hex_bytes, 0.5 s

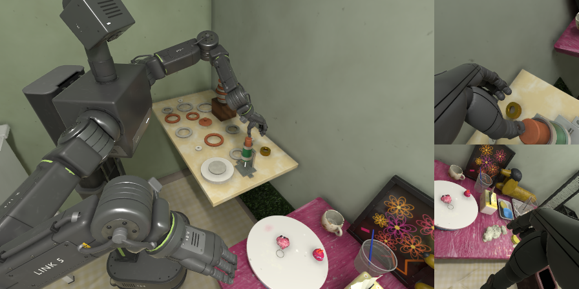R -18 427 170, 0 100 0, 100 0 -5, 81, tips 13 -10 103, 18 89 104, 3 90 105, -11 90 102, -24 88 86. L 179 580 751, 1 100 0, -98 1 -22, 42, tips 12 -12 105, 18 -67 106, 3 -67 105, -11 -67 102, -23 -69 92. Base. Camera 1574, 1 65 76, 100 -2 0

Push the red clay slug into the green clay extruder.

8008008008008008000008008008008008008008008008008008008008008008007FF80585D8008008007A2800800800800800800800800800800800800800800800800800800
